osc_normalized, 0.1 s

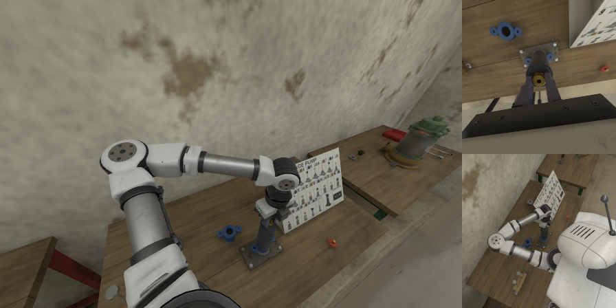R 433 -274 233, 1 0 -100, 3 -100 0, 24. Base. Camera 247 -38 729, 71 -35 -61, -44 -90 0

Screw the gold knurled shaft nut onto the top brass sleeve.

[0.000, -0.005, -0.001, 0.000, 0.003, -0.313, 0.99, 0.000, 0.000, 0.000]
